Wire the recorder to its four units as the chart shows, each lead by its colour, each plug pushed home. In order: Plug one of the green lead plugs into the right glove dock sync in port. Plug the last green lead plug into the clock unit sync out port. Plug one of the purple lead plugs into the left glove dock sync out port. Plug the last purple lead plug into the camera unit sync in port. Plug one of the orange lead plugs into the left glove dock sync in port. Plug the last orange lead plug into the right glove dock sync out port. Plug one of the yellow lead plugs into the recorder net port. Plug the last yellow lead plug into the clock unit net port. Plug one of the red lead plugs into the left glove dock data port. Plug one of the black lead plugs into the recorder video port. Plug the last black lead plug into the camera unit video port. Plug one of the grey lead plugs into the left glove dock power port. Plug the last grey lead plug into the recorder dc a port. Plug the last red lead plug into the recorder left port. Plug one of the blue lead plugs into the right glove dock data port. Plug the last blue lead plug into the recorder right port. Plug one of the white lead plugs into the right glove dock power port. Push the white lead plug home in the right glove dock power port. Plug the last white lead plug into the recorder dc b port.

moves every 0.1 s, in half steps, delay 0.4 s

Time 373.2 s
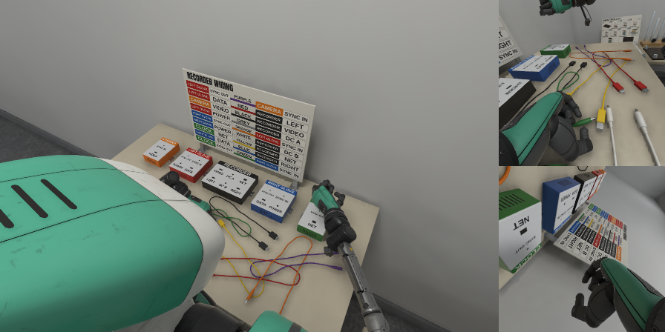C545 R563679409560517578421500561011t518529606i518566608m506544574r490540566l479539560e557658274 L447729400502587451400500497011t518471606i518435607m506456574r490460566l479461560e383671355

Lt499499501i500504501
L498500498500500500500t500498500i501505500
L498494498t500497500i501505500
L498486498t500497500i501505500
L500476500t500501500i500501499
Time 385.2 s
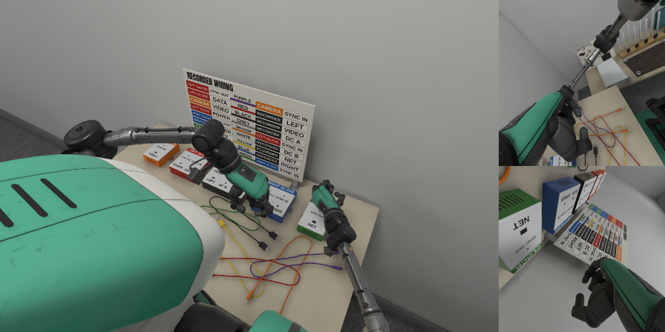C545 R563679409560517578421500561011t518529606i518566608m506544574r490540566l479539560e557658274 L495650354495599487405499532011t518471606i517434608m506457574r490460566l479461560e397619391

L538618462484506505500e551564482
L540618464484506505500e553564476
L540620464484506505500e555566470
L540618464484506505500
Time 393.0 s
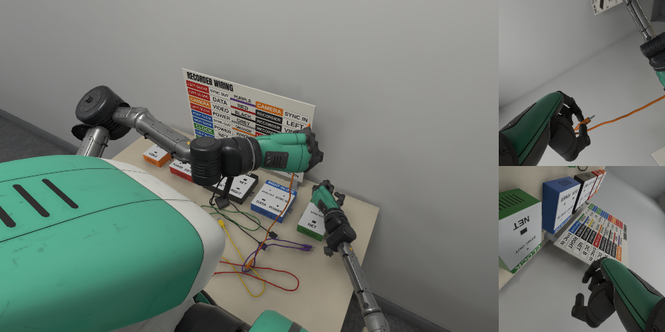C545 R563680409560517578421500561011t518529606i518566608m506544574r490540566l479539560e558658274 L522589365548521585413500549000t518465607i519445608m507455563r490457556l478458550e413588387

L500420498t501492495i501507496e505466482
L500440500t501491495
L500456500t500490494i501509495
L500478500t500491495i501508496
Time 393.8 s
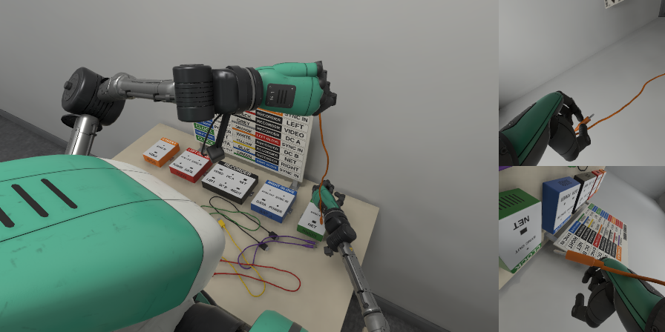C545 R563679409560517578421500561011t518529606i518566608m506544574r490540566l479539560e557658274 L522561365548521585413500549000t519465607i519445608m507455563r490457556l478458550e414576382

hold
hold
hold
hold
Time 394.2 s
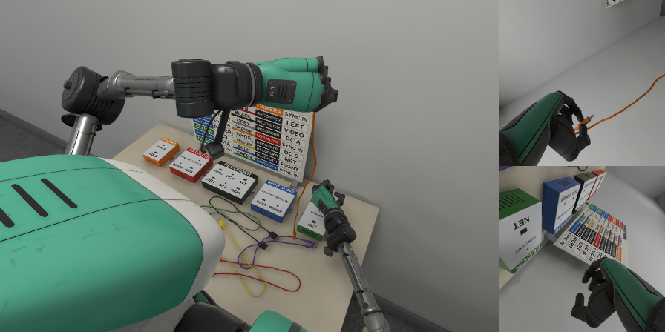C545 R563680409560517578421500561011t518529606i518566608m506544574r490540566l479539560e557658274 L522560365548520585413500549000t518465606i519445608m507455563r490457556l478458550e414576382

hold
hold
hold
hold
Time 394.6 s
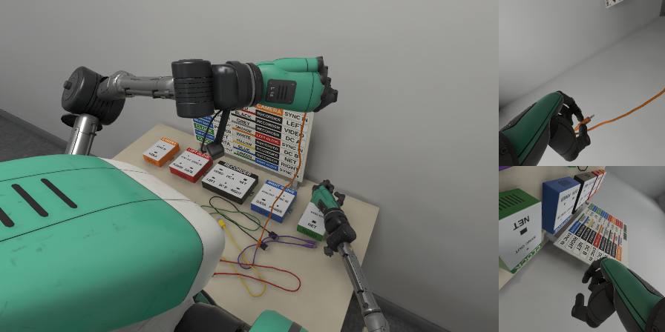C545 R563679409560517578421500561011t518529606i518566608m506544574r490540566l479539560e557658274 L522560365548520585413500549000t518465606i519445608m507455563r490457556l478458550e414576382

hold
hold
hold
hold
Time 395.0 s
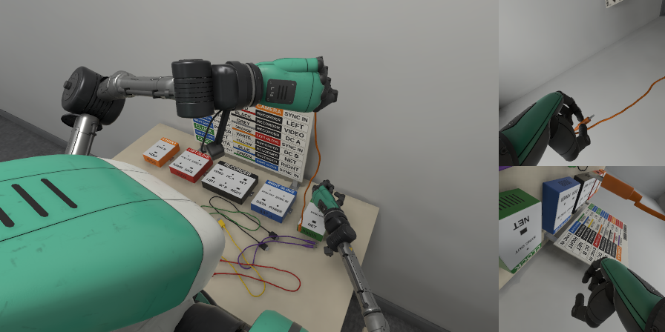C545 R563680409560517578421500561011t518529606i518566608m506544574r490540566l479539560e557658274 L522560365548520585413500549000t518465606i519445608m507455563r490457556l478458550e414576382

hold
hold
hold
hold
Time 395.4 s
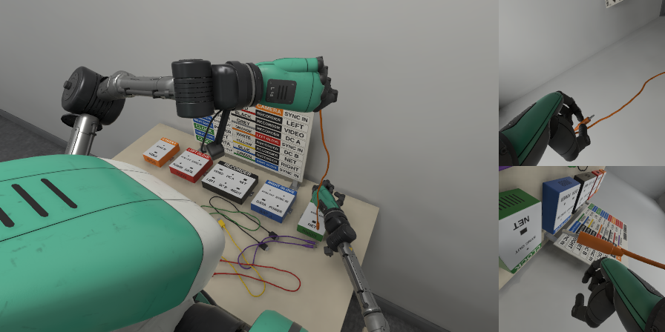C545 R563680409560517578421500561011t518529606i518566608m506544574r490540566l479539560e557658274 L522560365548520585413500549000t518465606i519445608m507455563r490457556l478458550e414576382

hold
hold
hold
hold
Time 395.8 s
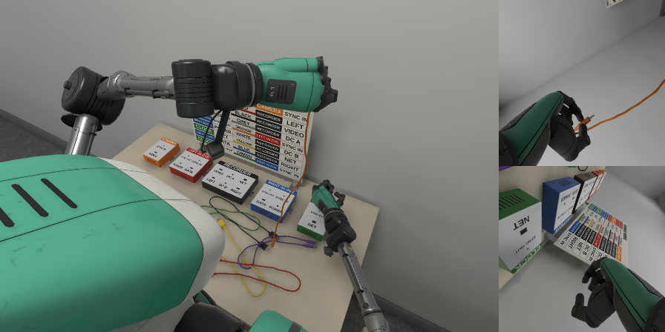C545 R563680409560517578421500561011t518529606i518566608m506544574r490540566l479539560e557658274 L522560365548520585413500549000t518465606i519445608m507455563r490457556l478458550e414576382

hold
hold
hold
hold
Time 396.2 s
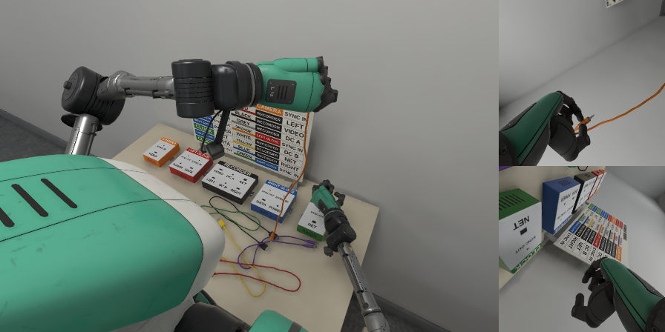C545 R563680409560517578421500561011t518529606i518566608m506544574r490540566l479539560e557658274 L522560365548520585413500549000t518465606i519445608m507455563r490457556l478458550e414576382

hold
hold
hold
hold
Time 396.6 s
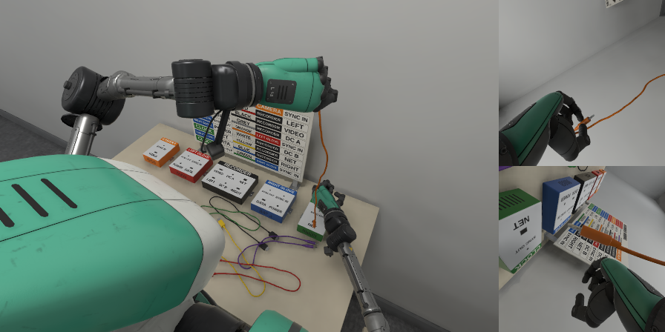C545 R563680409560517578421500561011t518529606i518566608m506544574r490540566l479539560e557658274 L522560365548520585413500549000t518465606i519445608m507455563r490457556l478458550e414576382

hold
hold
hold
hold
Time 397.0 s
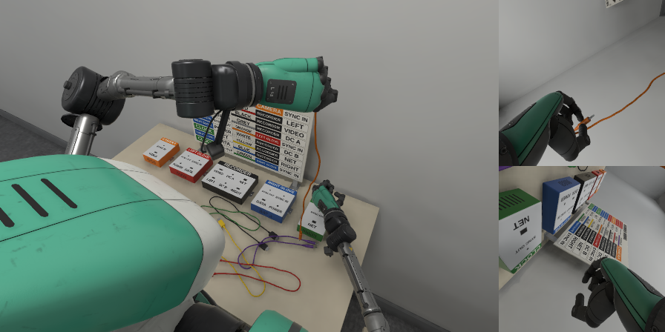C545 R563680409560517578421500561011t518529606i518566608m506544574r490540566l479539560e557658274 L522560365548520585413500549000t518465606i519445608m507455563r490457556l478458550e414576382

hold
hold
hold
hold
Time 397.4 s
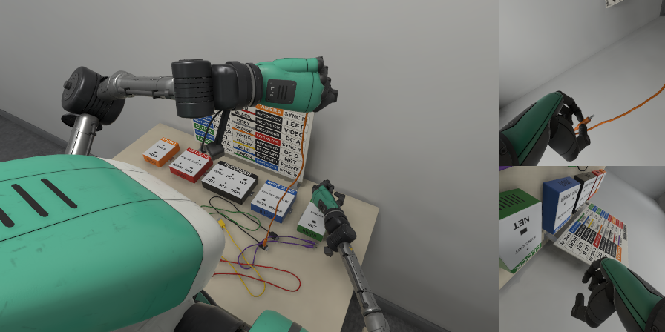C545 R563680409560517578421500561011t518529606i518566608m506544574r490540566l479539560e557658274 L522560365548520585413500549000t518465606i519445608m507455563r490457556l478458550e414576382

hold
hold
hold
hold
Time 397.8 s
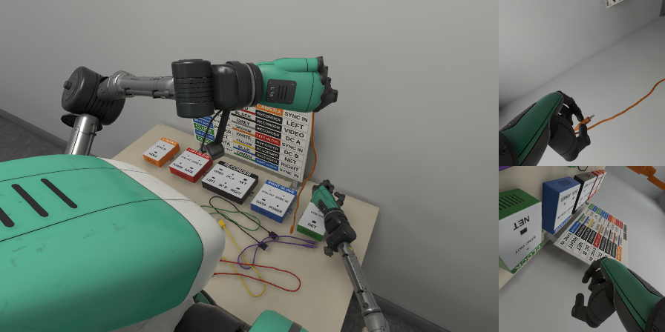C545 R563680409560517578421500561011t518529606i518566608m506544574r490540566l479539560e557658274 L522560365548520585413500549000t518465606i519445608m507455563r490457556l478458550e414576382

hold
hold
hold
hold
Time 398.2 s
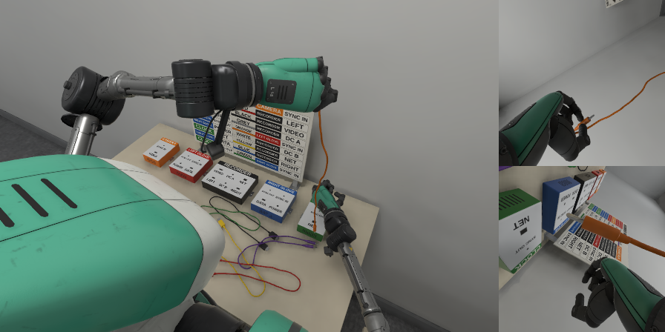C545 R563680409560517578421500561011t518529606i518566608m506544574r490540566l479539560e557658274 L522560365548520585413500549000t518465606i519445608m507455563r490457556l478458550e414576382

hold
hold
hold
hold
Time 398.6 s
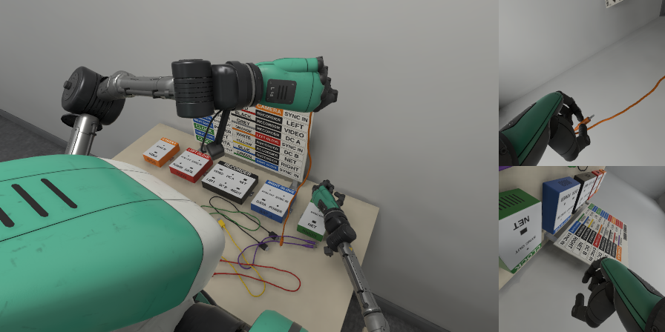C545 R563680409560517578421500561011t518529606i518566608m506544574r490540566l479539560e557658274 L522560365548520585413500549000t518465606i519445608m507455563r490457556l478458550e414576382

hold
hold
hold
hold
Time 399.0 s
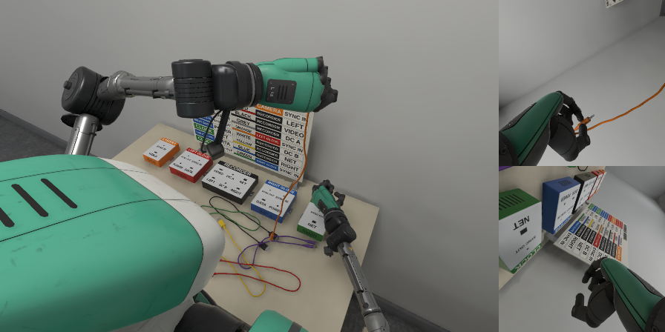C545 R563680409560517578421500561011t518529606i518566608m506544574r490540566l479539560e557658274 L522560365548520585413500549000t518465606i519445608m507455563r490457556l478458550e414576382

hold
hold
hold
hold
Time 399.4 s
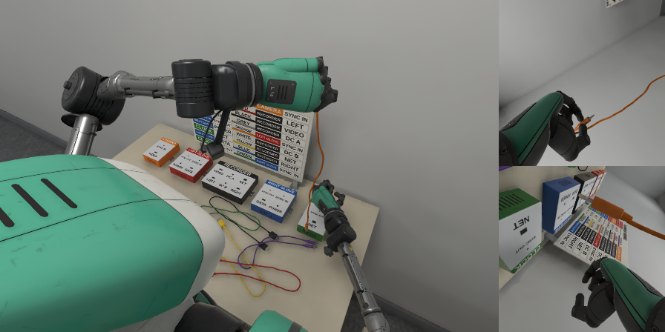C545 R563680409560517578421500561011t518529606i518566608m506544574r490540566l479539560e557658274 L522560365548520585413500549000t518465606i519445608m507455563r490457556l478458550e414576382

hold
hold
hold
hold
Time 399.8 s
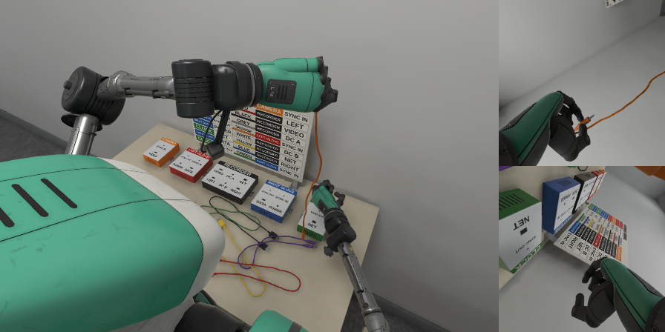C545 R563680409560517578421500561011t518529606i518566608m506544574r490540566l479539560e557658274 L522560365548520585413500549000t518465606i519445608m507455563r490457556l478458550e414576382

L477502513500506500500
L455504526500512500500
L440504533500516500500i501505497
L440504533500516500500
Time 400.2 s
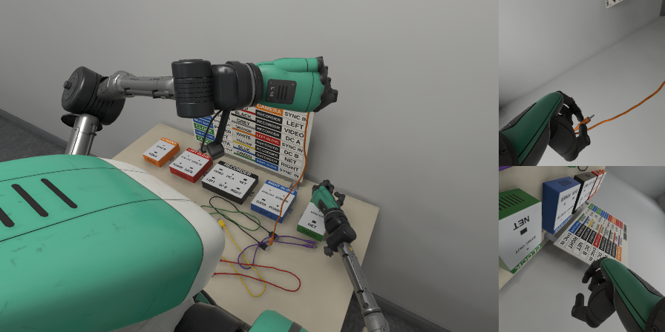C545 R563680409560517578421500561011t518529606i518566608m506544574r490540566l479539560e557658274 L522560365548520585413500549000t518465606i519445608m507455563r490457556l478458550e414576382

L444506534500514502500t501493496i501506496
L444506534500514502500t501492496i501507496
L432506539500514502500t501491495i501508495
L414506550500514500500t501489494i502509495e396552487
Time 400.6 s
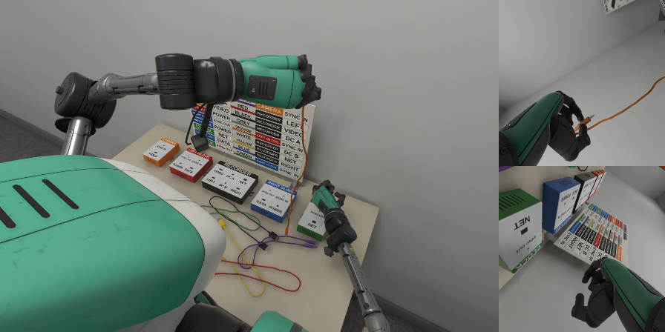C545 R563680409560517578421500561011t518529606i518566608m506544574r490540566l479539560e557658274 L514561369555520581417500556000t518465606i519445608m507455563r490457556l478458550e402583386

L399506560498514500500t501488493i502510494e389550473
L391504563498514500500
L389504563500516502500i500511494
L391506563500516502500
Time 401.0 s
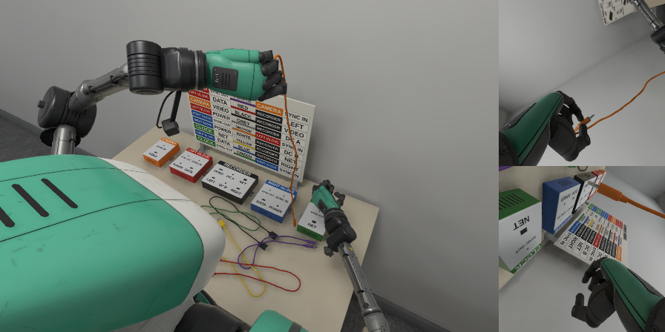C545 R563680409560517578421499561011t518529606i518566608m506544574r490540566l479539560e557658274 L504562376562520576423499563000t518465607i519445608m507455563r490457556l478458550e390590387

L391506563500516502500
L391504565500514502500
L389504565500514502500
L389506565498516500500
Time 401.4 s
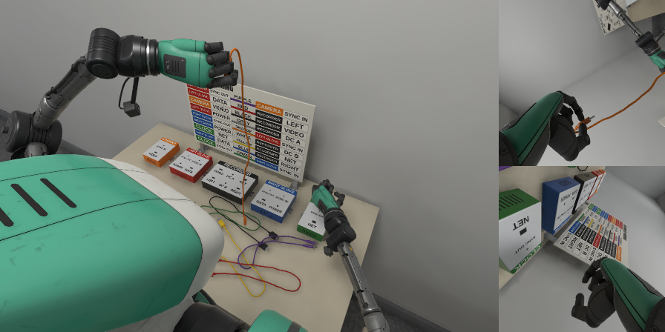C545 R563679409560517578421500561011t518529606i518566608m506544574r490540566l479539560e557658274 L480563390570520568431500572000t518464606i520445609m507455563r490457556l478458550e363603377

L389506563498516500500t502489495i501512492
L389504565500516502500
L391506565500514502500
L393506563500514502500
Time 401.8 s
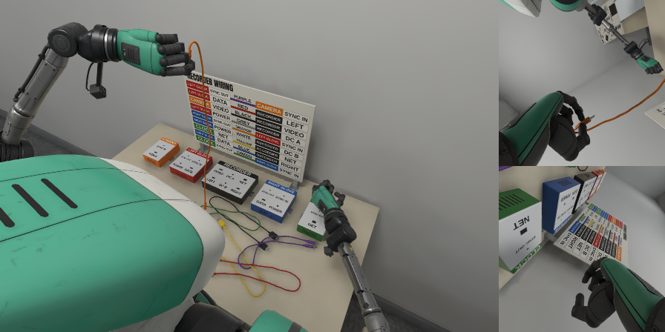C545 R563679409560517578421500561011t518529606i518566608m506544574r490540566l479539560e557658274 L458564403577520561438500578000t518464606i521445609m507455563r490457556l478458550e351608367

L407508556498514502500e513500515
L424508547498516502500e521500525
Re498498500 L438508539500516502500t500487492i502510493e525498529
L444512536500514502500
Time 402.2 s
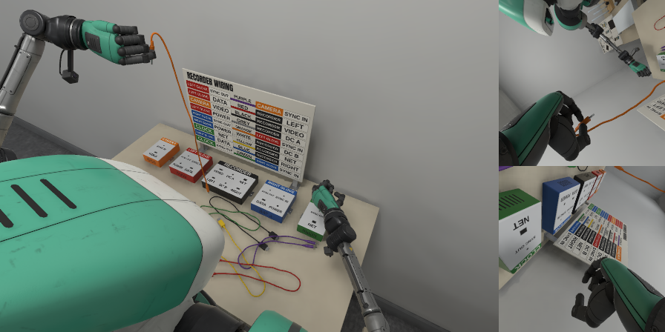C545 R563679409560517578421500561011t518529606i518566608m506544574r490540566l479539560e557658274 L436565416583520553446500584000t519465607i518445609m507455562r490457556l478458550e348608364

L446528534500514502500
L449550532498514502500
L457568526498512502500
L469576521498510502500
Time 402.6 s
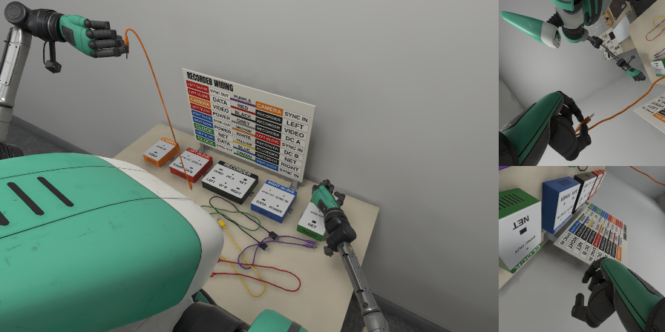C545 R563680409560517578421500561011t518529606i518566608m506544574r490540566l479539560e557658274 L420567425588520543456500590000t519465607i521446608m507455562r490457556l478458550e352608368

L483576511
L496572504t503489494i496509494
L502556500t503491495
L500536498t502494496i495505497
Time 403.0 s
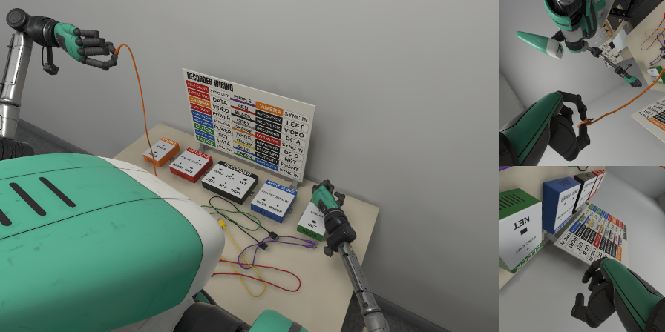C545 R563680409560517578421500561011t518529606i518566608m506544574r490540566l479539560e557658274 L411577431591520535464500593000t518464607i525446608m507455562r490457556l478458550e353609369

L500524500
L500524500i496505497
L502526500i499505497e494504494
L500524500e496508494
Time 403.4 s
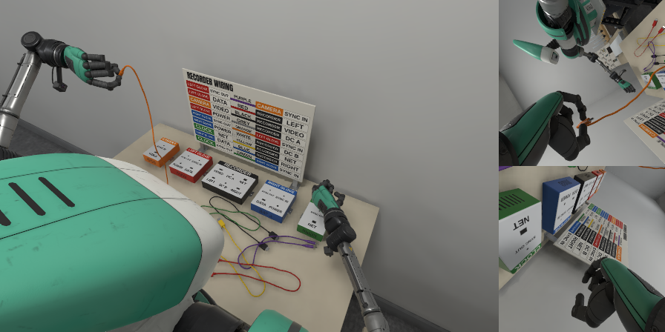C545 R563679409560517578421500561011t518529606i518566608m506544574r490540566l479539560e557658274 L410589432592521534465500594000t518465607i525446608m507455562r490457556l478458550e350610365

L500524500i501504498e494504494
L498522500e494500494
L500524500e496502494
Re500498500 L500526498e500524498
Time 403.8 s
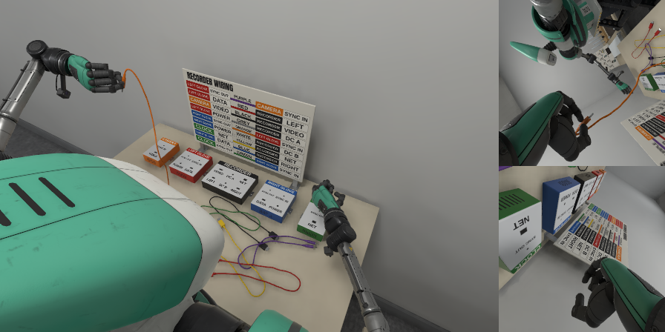C545 R563680409560517578421500561011t518529606i518566608m506544574r490540566l479539560e558658274 L410596431592521534465500594000t519466607i519445608m507455562r490457556l478458550e348611363

L500528500e502536500
L498528500e504540504
L520546503e512560507
L556570504e527592513
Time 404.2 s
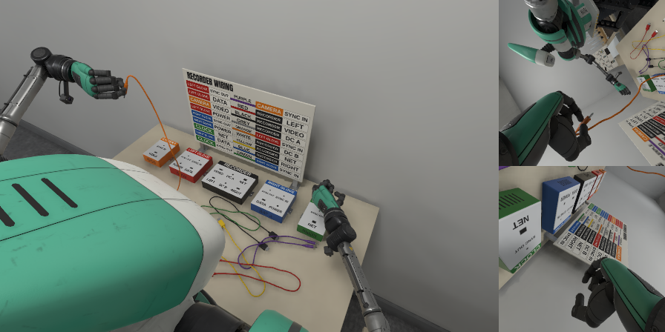C545 R563679409560517578421500561011t518529606i518566608m506544574r490540566l479539560e557658274 L410599432592521534465500594000t519465607i519445608m507455562r490457556l478458550e347611362

L588592508500498500500i501505497e543614516
L602590510500494500500t500494497e555614516
L610582511500490500500t500492496i501506497e550588508
L614576509500488502500t500491496i501507496
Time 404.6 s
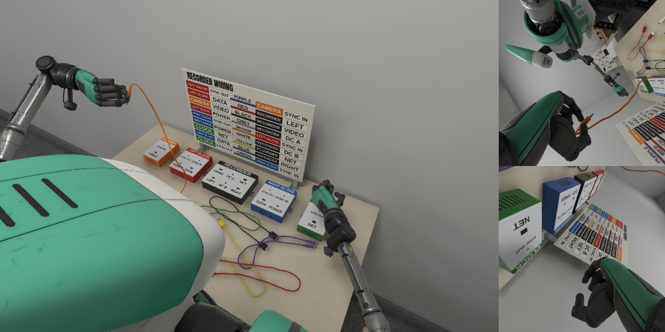C545 R563679409560517578421500561011t518529606i518566608m506544574r490540566l479539560e558657274 L412608432592521534465500594000t519465607i519445609m507455562r490457556l478458550e350625364

L614574509500488502500t501490495i501508495
L612574509498486502500t501489494i501509494
L612578509498484502500t501488494i502510494e534540499
L610582509498480502500t501488493e534538497
